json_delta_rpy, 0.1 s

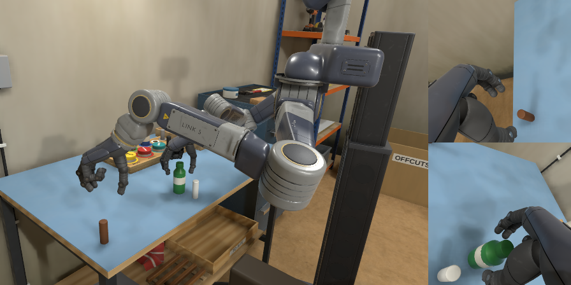R 421 174 81, 0 0 -100, 87 50 0, 59, tips 15 10 125, 24 84 126, 7 84 125, -10 40 66, -21 39 60. L 456 478 153, 0 1 -100, -98 -19 -1, 56, tips 15 -11 124, 24 -82 125, 7 -82 125, -10 -40 66, -21 -39 60. Base. Camera 17 983 501, 32 -89 -33, -93 -36 7

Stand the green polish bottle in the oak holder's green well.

{"right": {"position": {"x": -0.3, "y": 0.1, "z": -3.0}, "grip": 0.62}, "left": {"grip": 0.59}}
